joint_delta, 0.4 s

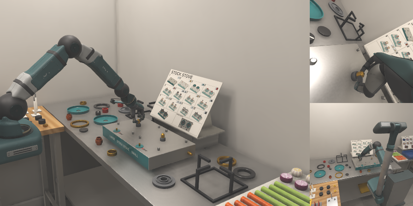R joints -5 44 93 4 -15, 704 65 95, 6 -15 -99, 95 30 1, 5, tips 17 32 107, 18 59 108, 6 45 62. Torso joints 684. Base. Camera -192 -1277 695, 57 77 -29, 80 -59 1

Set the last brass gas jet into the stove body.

R510501505502758495t501505497i501494497m500500500 B500500500
